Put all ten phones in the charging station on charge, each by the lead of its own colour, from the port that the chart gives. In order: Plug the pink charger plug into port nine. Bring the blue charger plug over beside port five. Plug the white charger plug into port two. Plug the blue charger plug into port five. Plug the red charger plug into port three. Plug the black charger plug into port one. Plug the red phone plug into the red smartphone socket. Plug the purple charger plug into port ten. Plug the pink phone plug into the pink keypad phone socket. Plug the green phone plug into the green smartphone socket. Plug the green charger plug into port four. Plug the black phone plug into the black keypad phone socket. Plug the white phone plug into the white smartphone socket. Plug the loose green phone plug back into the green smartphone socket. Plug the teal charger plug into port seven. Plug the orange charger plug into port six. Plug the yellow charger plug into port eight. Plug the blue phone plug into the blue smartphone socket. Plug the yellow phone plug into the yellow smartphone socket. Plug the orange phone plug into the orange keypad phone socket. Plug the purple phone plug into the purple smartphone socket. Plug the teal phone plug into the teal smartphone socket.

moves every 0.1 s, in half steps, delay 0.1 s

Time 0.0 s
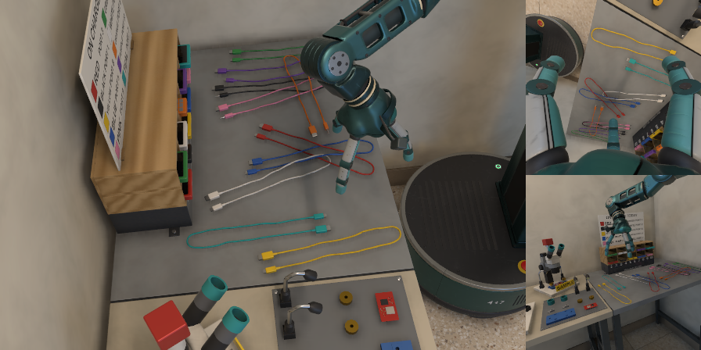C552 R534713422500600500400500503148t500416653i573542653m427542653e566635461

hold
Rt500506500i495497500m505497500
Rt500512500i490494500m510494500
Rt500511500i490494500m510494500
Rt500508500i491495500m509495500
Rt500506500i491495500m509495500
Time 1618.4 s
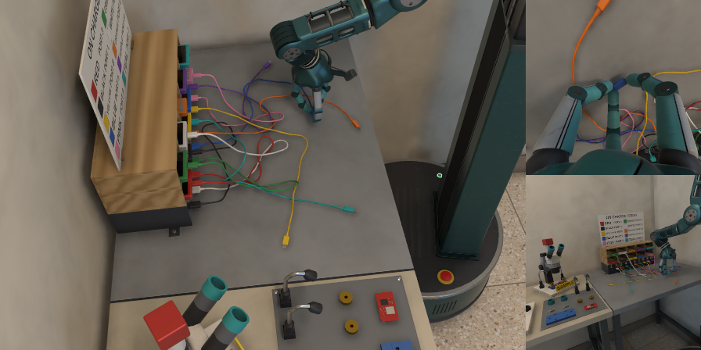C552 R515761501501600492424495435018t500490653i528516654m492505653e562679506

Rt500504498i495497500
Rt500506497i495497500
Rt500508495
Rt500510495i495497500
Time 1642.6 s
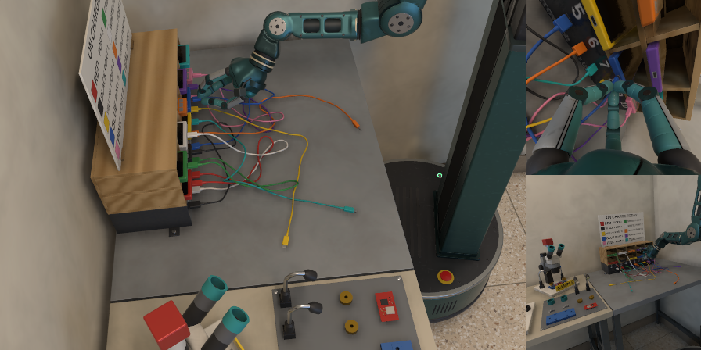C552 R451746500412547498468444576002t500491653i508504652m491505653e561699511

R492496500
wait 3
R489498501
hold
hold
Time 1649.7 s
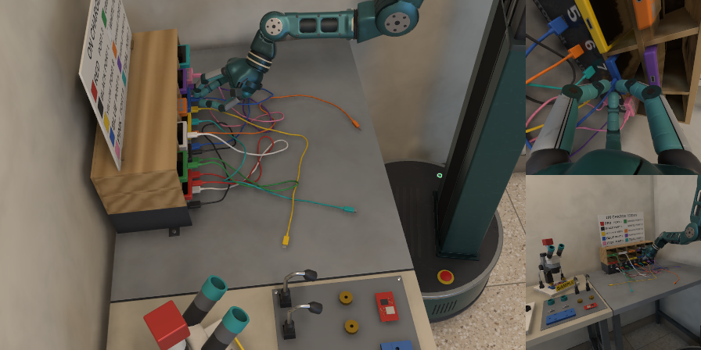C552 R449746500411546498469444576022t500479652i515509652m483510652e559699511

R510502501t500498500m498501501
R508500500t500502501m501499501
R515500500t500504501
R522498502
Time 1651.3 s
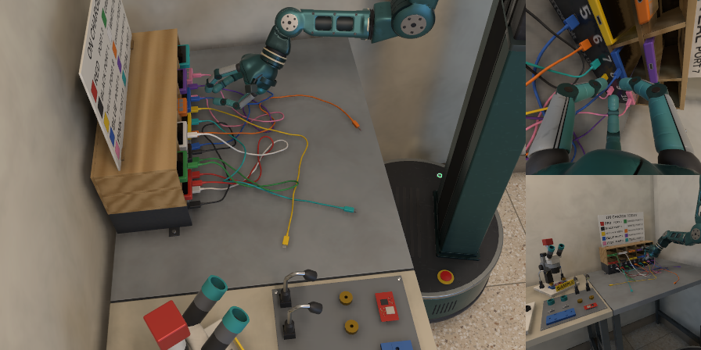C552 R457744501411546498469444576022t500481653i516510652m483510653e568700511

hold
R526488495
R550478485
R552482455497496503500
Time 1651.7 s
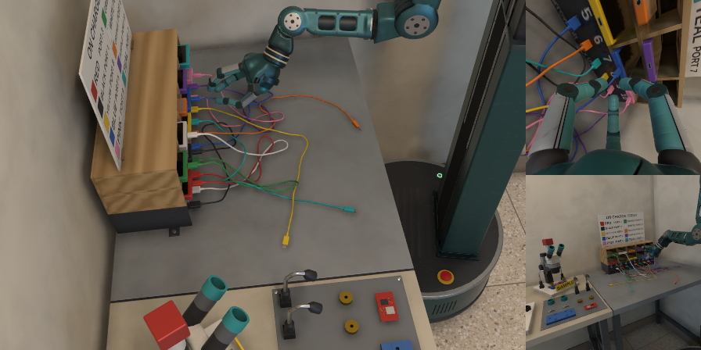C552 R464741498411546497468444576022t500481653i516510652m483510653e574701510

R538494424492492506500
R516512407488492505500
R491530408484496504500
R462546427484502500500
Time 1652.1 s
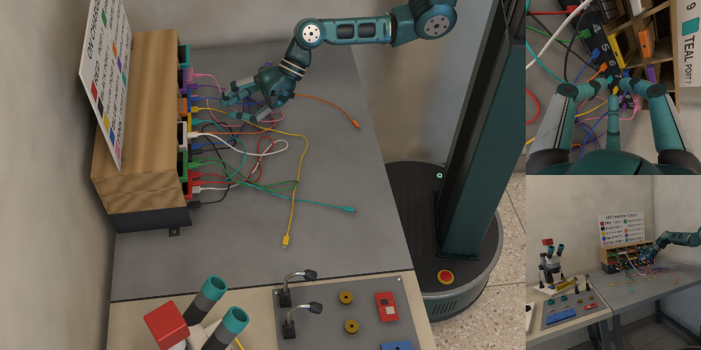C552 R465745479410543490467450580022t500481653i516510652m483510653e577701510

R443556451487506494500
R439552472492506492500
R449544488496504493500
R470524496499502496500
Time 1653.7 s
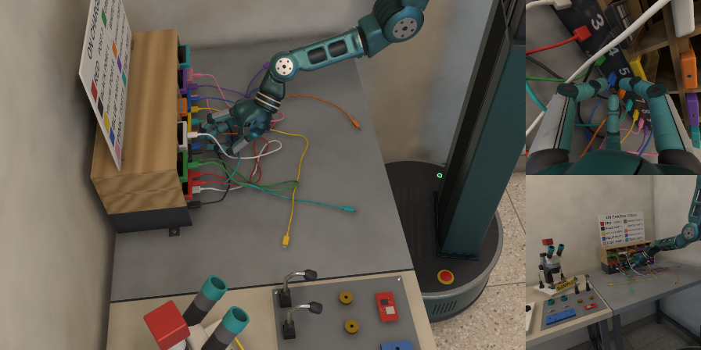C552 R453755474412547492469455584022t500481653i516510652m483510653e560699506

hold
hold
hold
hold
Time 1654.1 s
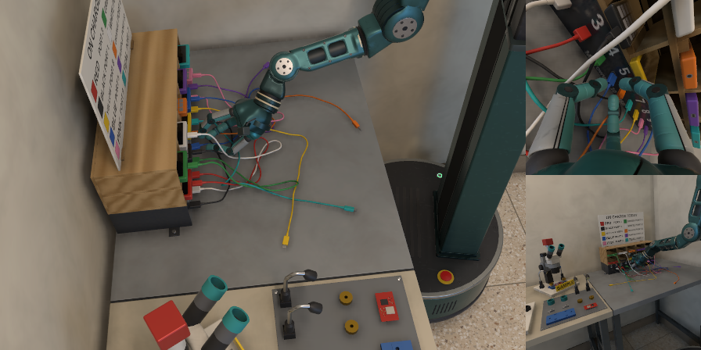C552 R453755474412547492469455584022t500481653i516510652m483510653e560699506

hold
R498502499
R495508503
R491512504
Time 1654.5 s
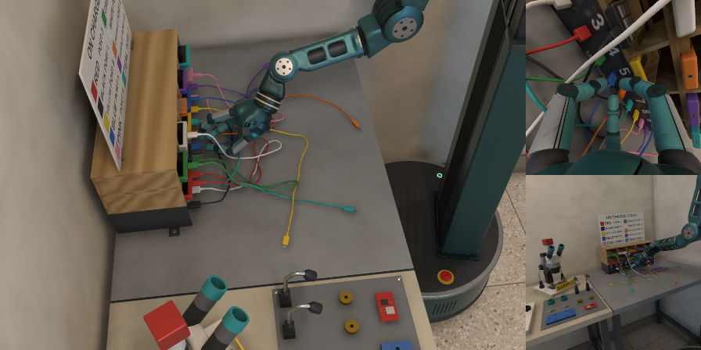C552 R453756474412547492469455584022t500481653i516510652m483510653e559698506

R488514505498500499500
R486514504
R489514503
R492512500t500499500
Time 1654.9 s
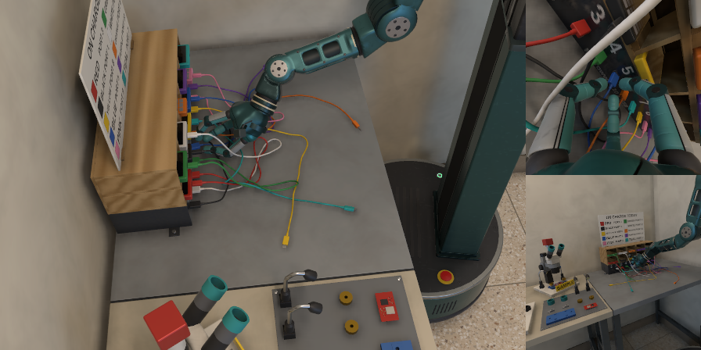C552 R451759475412547491468456584022t500481653i516510652m483510653e555698506

Rm501500500
hold
R498502499
hold
hold
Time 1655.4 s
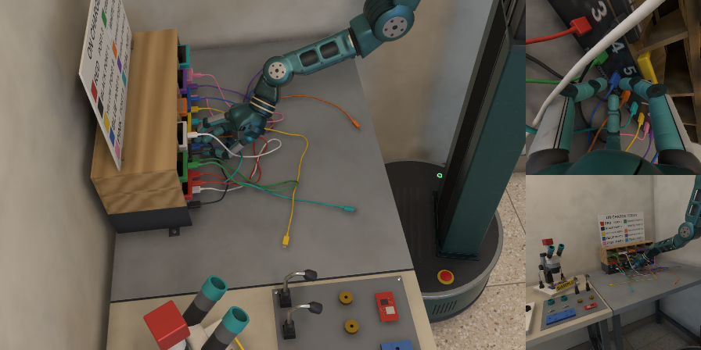C552 R450759475412547492469456584022t500480652i516510652m483510652e554697505

Rt500506501i495497500m505497500
hold
Rt500506501
Rt500507499i495497500m505497500
Rt500506499i495497500m505497500
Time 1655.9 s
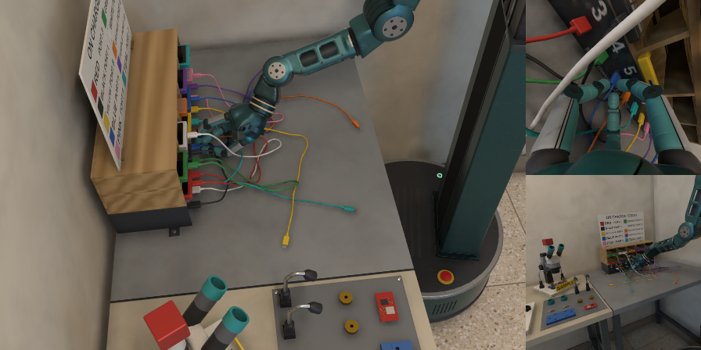C552 R450759475412547492468456584011t500486654i512507653m488507653e554697505

Rt500505499m505497500
Rt500507498
Rt500508497m503498499
Rt500510495m505497497
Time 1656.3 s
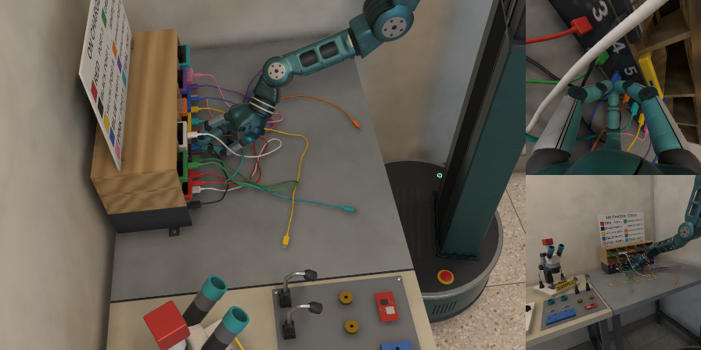C552 R450760475412547491468456584003t500490654i508505653m491505654e554697505

Rt500510494i499499499m507496496
Rt500510493i498499499m508495495
Rt500510493m510494494
Ri497498499
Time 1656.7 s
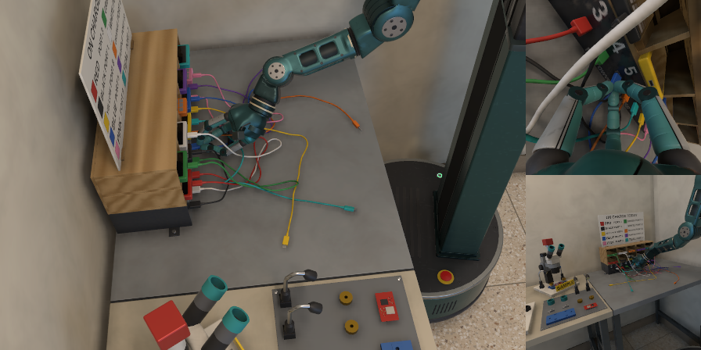C552 R450760475412547491468456584002t500491652i508504653m491505653e554697505

R501500498
R499500496
R500500494
R500500494
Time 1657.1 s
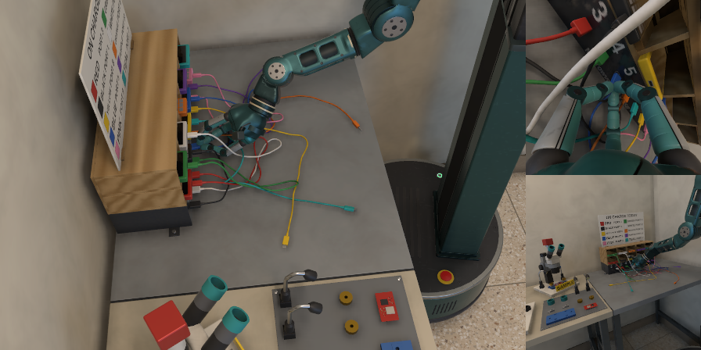C552 R450760474412547491468456584001t500491652i507504653m491505653e554697505

R500500494t500501501i500500499m503498499
R500500494t500501502m504498499
Rt500503501m505497498
Rm508496497
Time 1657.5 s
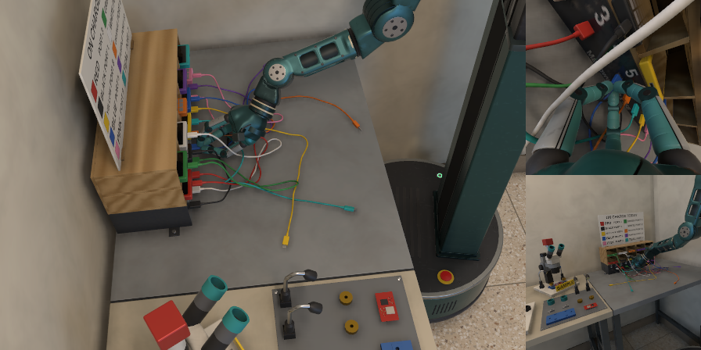C552 R451760473412547491468456584003t500491654i508504652m491505654e554697505

Rt500504498i500500501m509495496
Rt500505496m510494495
hold
hold
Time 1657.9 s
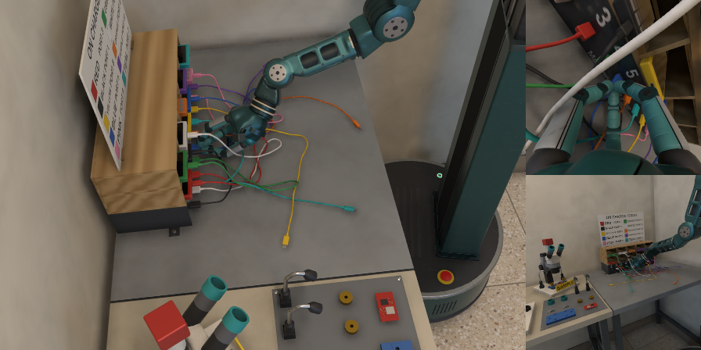C552 R451760473412547491468456584002t500490654i508504653m492505654e554697505

Rt500502498m502499498
Rt500503498i499499499
Rt500505497
Rt500507497m504498497
R498498499t500508496m506497496
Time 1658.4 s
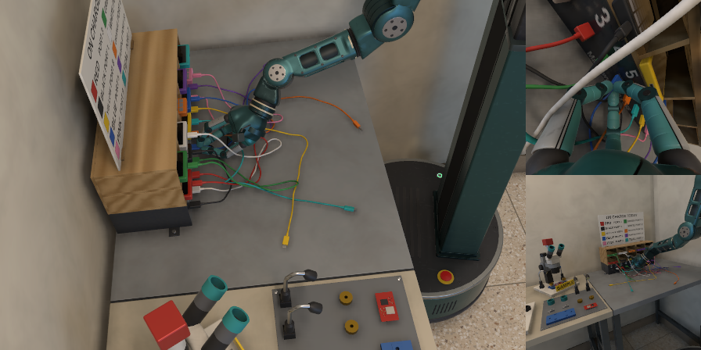C552 R450759473412547491468456584002t500490653i507504652m491505653e554697505

R496498499t500509497m508496496
R496498499
R494498500
hold
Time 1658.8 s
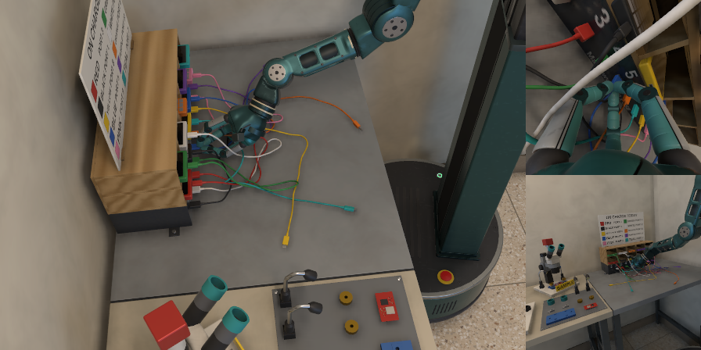C552 R450759473412547491468456584002t500492653i507504652m491505653e554697505

R491500502t500500499m503498499
R490500499t500500498i500500501m505497499
Rm506496498
R488498497t500503498m507496498
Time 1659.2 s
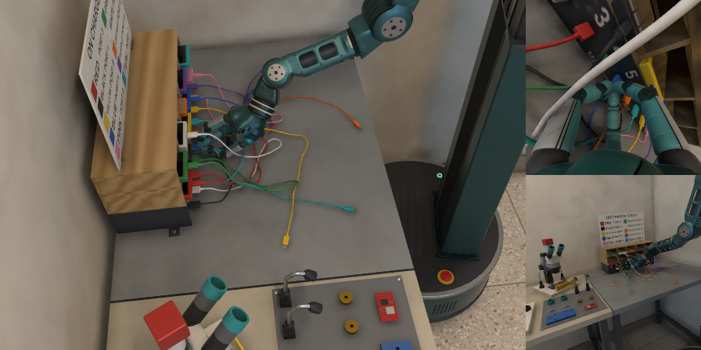C552 R450760473412547491468456584003t500489652i507504653m491505654e554697505

R488496497t500506498i501500501m508495497
R486494498t500508498m509495496
hold
R484496498
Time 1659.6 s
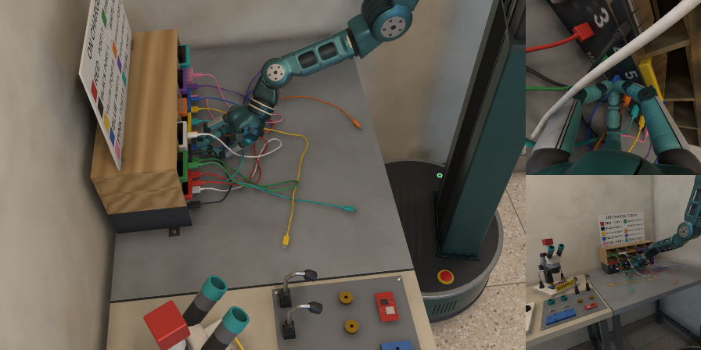C552 R450759473413548491468456584002t500490653i508505653m491505654e553697505

Rt500502499i499499498m502499498
R484496500t500503498
Rt500504497
Rt500506496i498499498m502499499
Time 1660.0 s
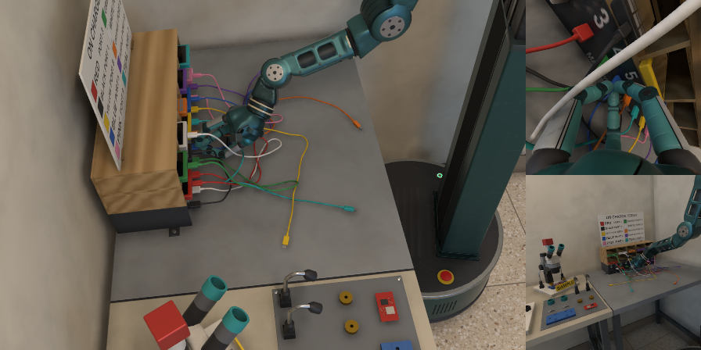C552 R449760473413548491468457584003t500490652i508504652m491505653e553697505

Rt500507497i498499499
Rt500508497
hold
hold
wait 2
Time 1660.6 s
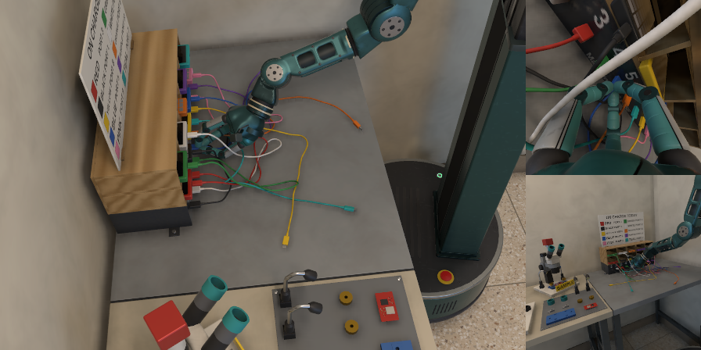C552 R449759473413548491468456584003t500491652i508504652m490506653e552697505

R485494500
hold
R485494500
R485494502
hold
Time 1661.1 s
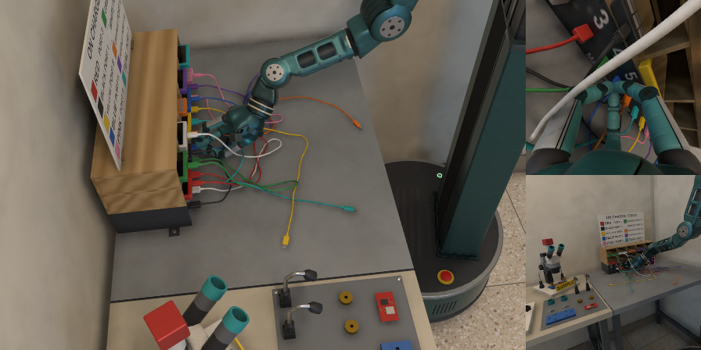C552 R449759473413548491468457584003t500491652i508504652m490506653e553697505

R484496500
hold
hold
hold
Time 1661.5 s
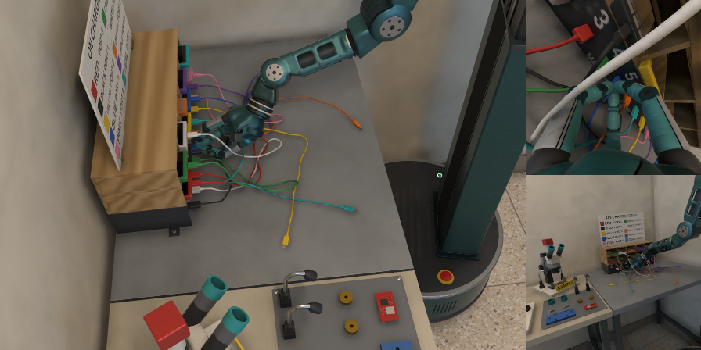C552 R449759473413548491468457584003t500492652i508504652m490506653e552697505

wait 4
R487496501t500497500i503502500m500500499
R493498502t500490500i509505501m495503499
R498500501t500484500i514508501m489506499
R504502501t500484500i510506501m488507500
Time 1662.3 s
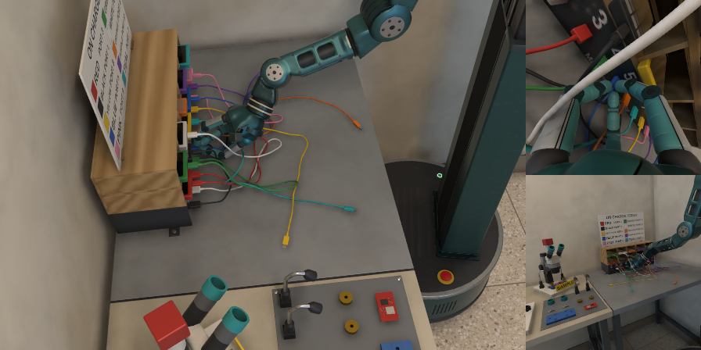C552 R449759473412547491468456584017t500482652i515509652m486508652e553697505

R506502500t500488499i504502500m493504500
R506500500m496502501
R515500500t500503499i495497498m503498499
R524498503t500512497i488493494m511494495
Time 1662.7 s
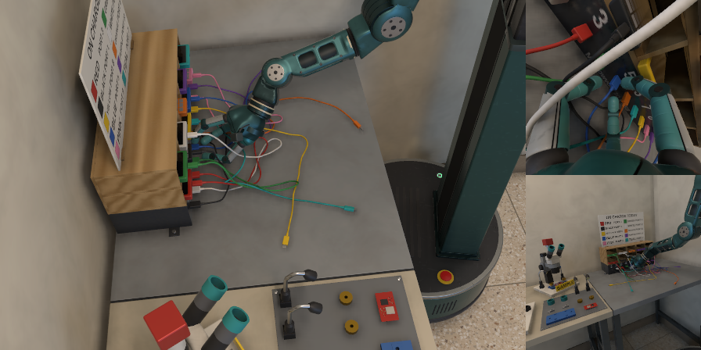C552 R450759473412547491468456584031t500473651i518511652m480511652e555697505

R534494503t500518495i482489490m518489491
R536488504t500516494i483490489m518490490
R524490503t500508497i491495495m510494495
R510496501t500487507i514508507m488507507
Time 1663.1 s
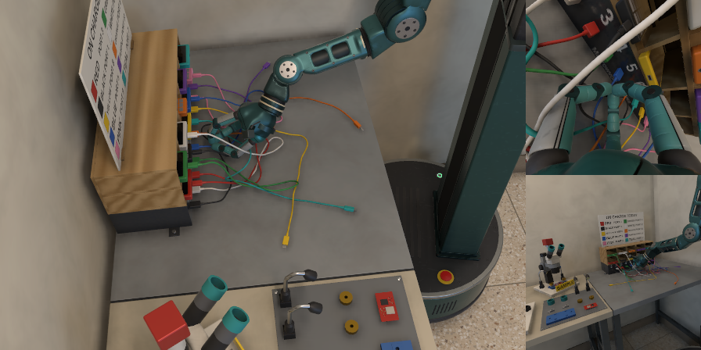C552 R457757474412547491468456584000t500490646i505503645m493504646e562699506

Rt500484508
Rt500484507
Rt500491503
hold
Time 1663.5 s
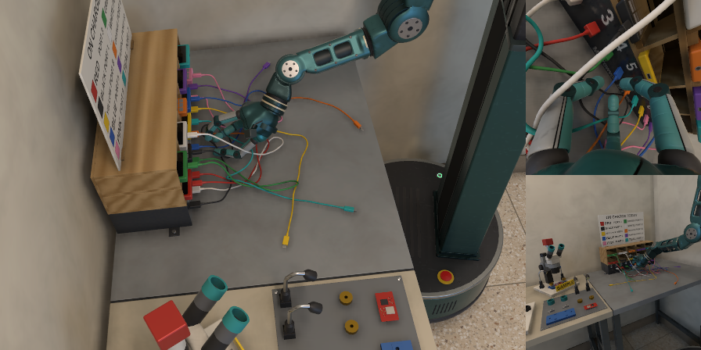C552 R457757474412547491468456584030t500472655i519511652m482511653e563699506

Rt500499500
Rt500501499
Rt500503499
Rt500503499
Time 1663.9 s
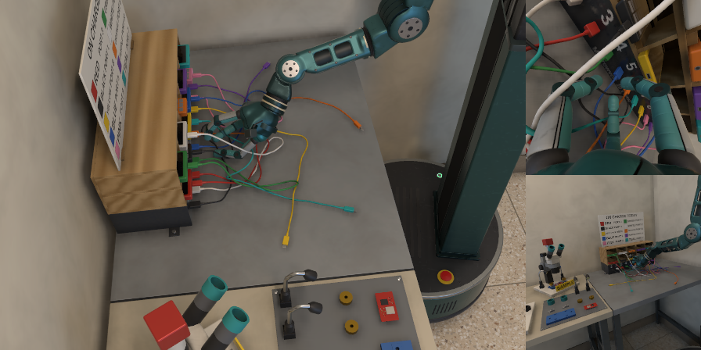C552 R457757474412547491468456584030t500474654i519511652m481511653e563699506

Rt500503499
Rt500503499
hold
Rt500502499
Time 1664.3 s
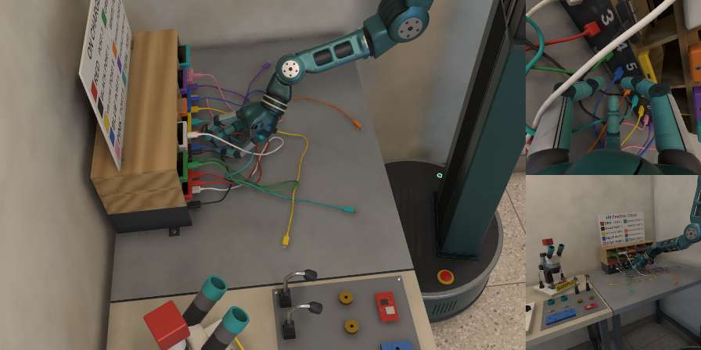C552 R457757474412547491468456584027t500477653i519511652m481511653e563699506

hold
Rt500501499
hold
hold
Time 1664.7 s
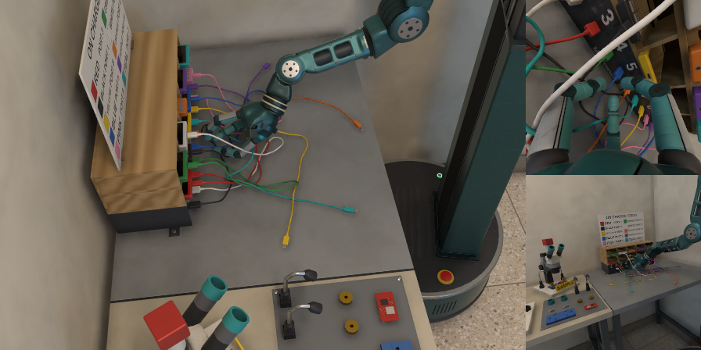C552 R457757474412547491468456584026t500479652i519511652m481511653e563699506

hold
hold
R504476516
R510450530
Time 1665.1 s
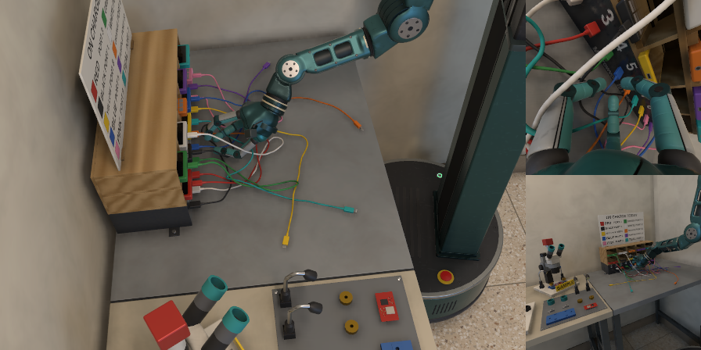C552 R457756475412547491468456584026t500479652i519511652m481511653e564700507

R523428529497502503500t500500501
R534416518493502509500
R546414500489500509500
R555420482486496506500
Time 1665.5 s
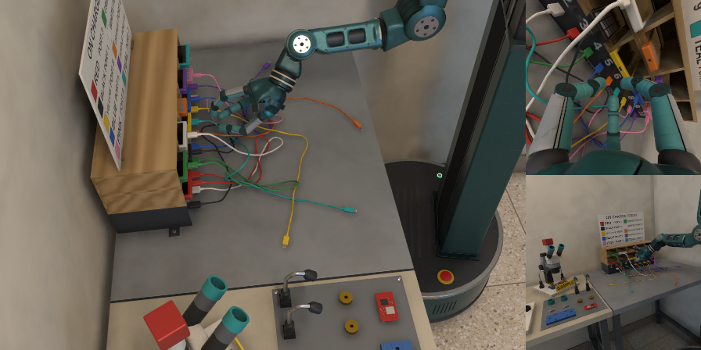C552 R464739479410543490470459586026t500479653i519511652m481511653e576701509

R561436459483490501500
R564454443483486495500
R565472431483482487500
R565482425484478483500
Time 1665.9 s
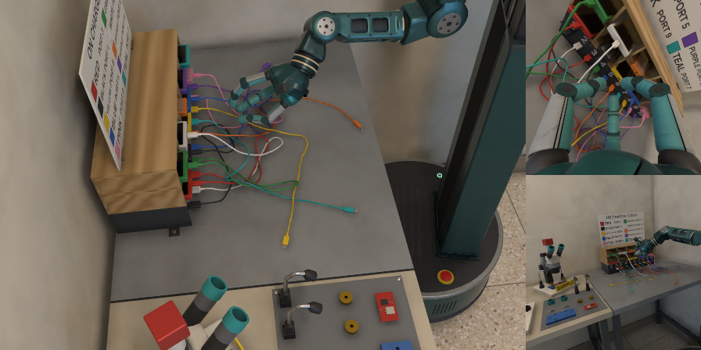C552 R480728465415546474459473587026t500479653i519511652m481511653e585701511

R562490420485476479500
R557498416488474478500
R549508414491472474500
R541516412492472471500
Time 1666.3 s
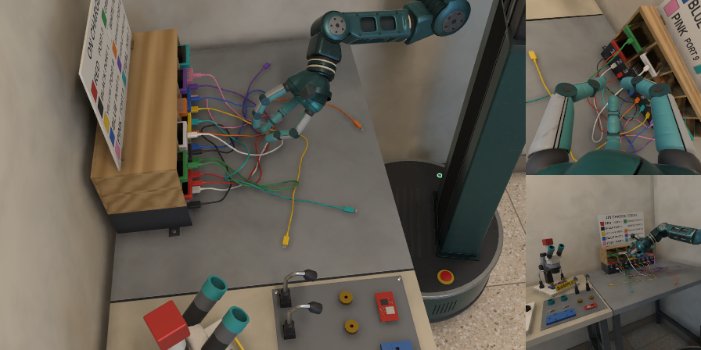C552 R491728450428555458442486581026t500479653i519511652m481511653e583701512

R530526409495472467500
R520536408500474465500
R512548414505476462500
R507560423508480457500
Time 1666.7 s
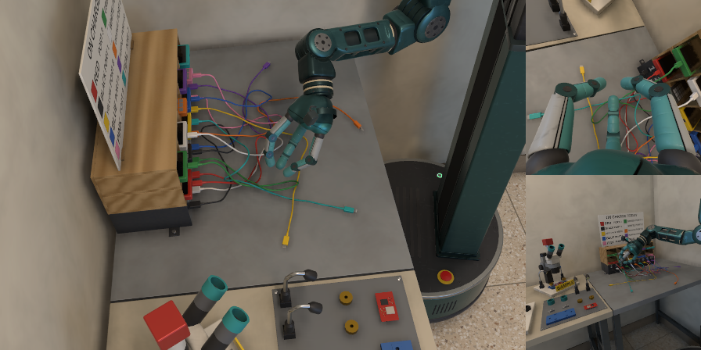C552 R497738428457572446426506567026t500479653i519511652m481511653e569700505

R503572438514484452500
R500576456517488453500
R499572473515494461500
R498560485512498472500
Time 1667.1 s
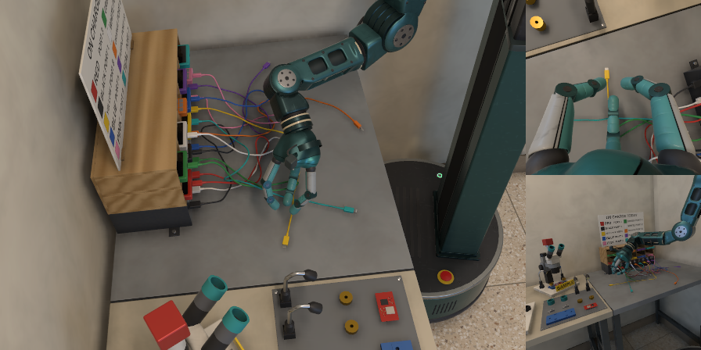C552 R498752420483586452426521564026t500479653i519511652m481511653e550694493

R499536496508500486500
hold
R501500502500500500500
hold
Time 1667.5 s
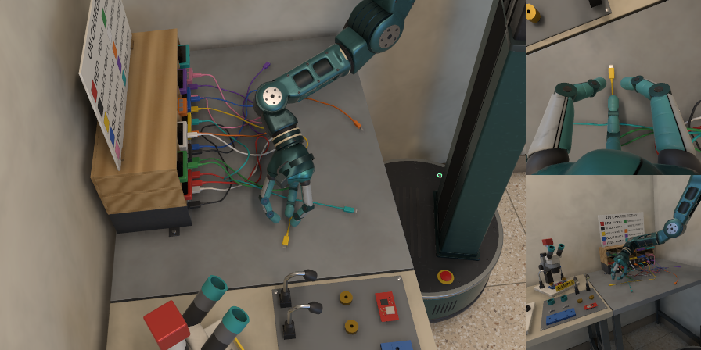C552 R498757420488588455427523564026t500479653i519511652m481511653e546692490

hold
R500518500
R500534500
R500532500
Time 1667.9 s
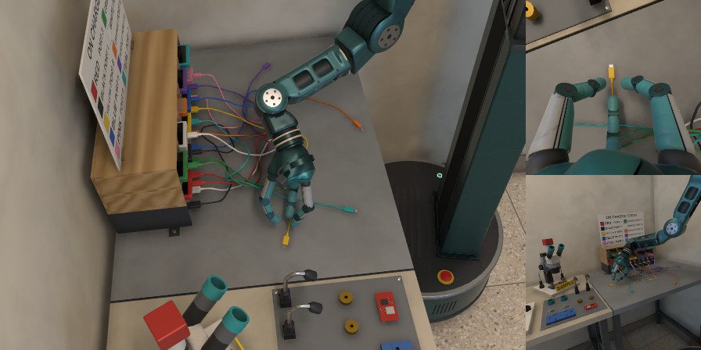C552 R498760420488588455427524564026t500479653i519511652m481511653e545691489

R500520500
R500514500
R500512500
R504508499
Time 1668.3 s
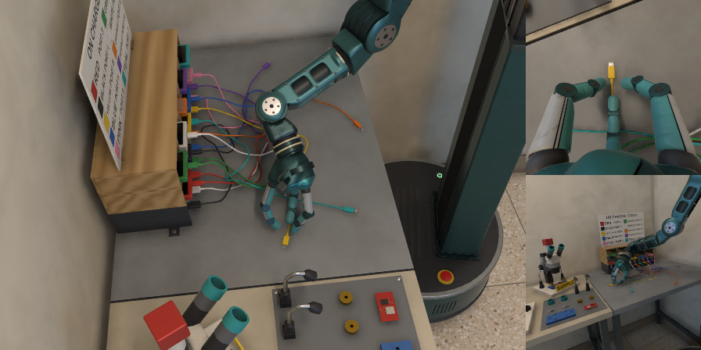C552 R498764419488588454427524564026t500479653i519511652m482511653e543690488

R510504501
R522502502
R532502503
R537502502m498501501
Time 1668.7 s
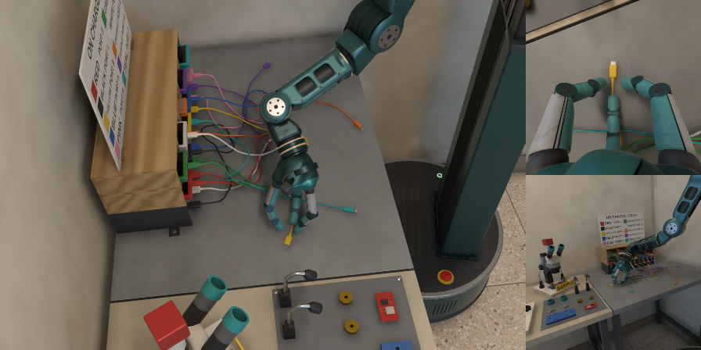C552 R503764420488588455427523564025t500479653i519511652m483510652e547692490

R537500502m497502501
R537500502
R537502502m496502501
R536502504
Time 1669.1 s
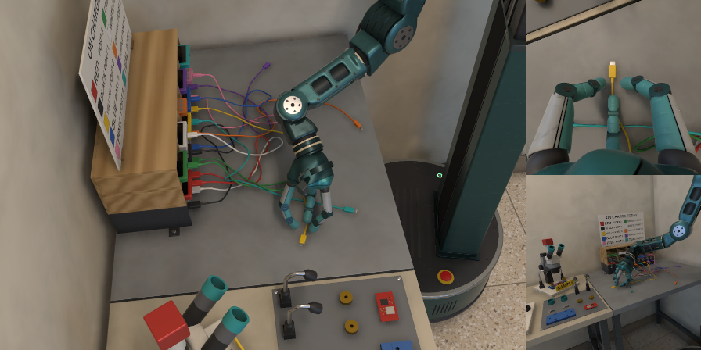C552 R509764420488588455427523564026t500479653i519511652m482510652e555696493

R536502504
R537502502
R533500501m496502502
R520498502
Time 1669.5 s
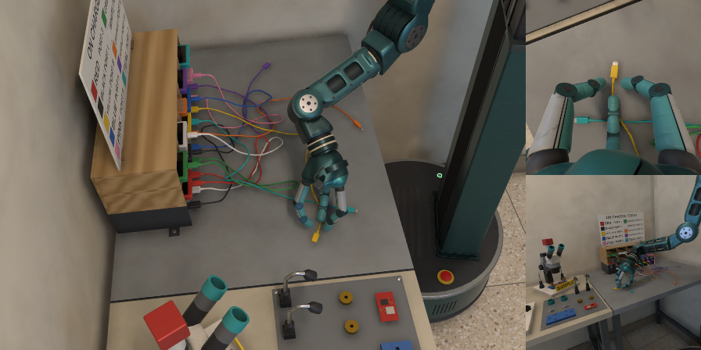C552 R517764421488588455427523564026t500479653i519511652m482510652e561698496

R508492500m496502502
R502480501m496502501
R500466500
R498448499m501499499
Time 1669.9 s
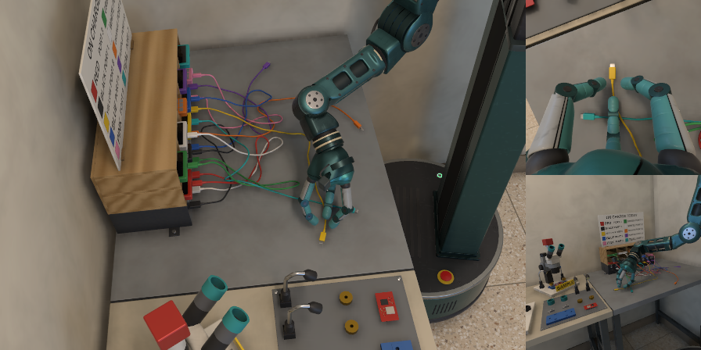C552 R518759421488588455427523564029t500479653i519511652m478513653e563698498

R500442500m503498499
R500460500
hold
hold
